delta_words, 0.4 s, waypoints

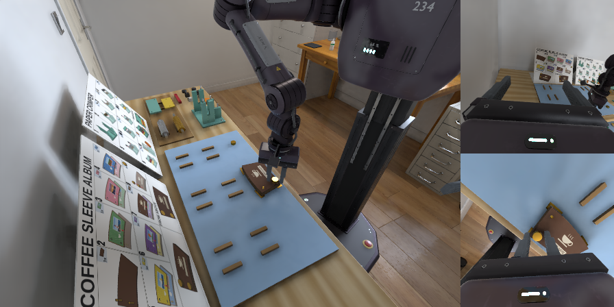R 127 524 497, 0 100 1, -96 0 27, 29. L 366 301 187, -98 7 -16, -17 -14 98, 110. Base. Camera 571, -2 64 77, 100 3 0

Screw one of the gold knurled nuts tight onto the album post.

R right 0 ccw 49 L right 0 B500500500
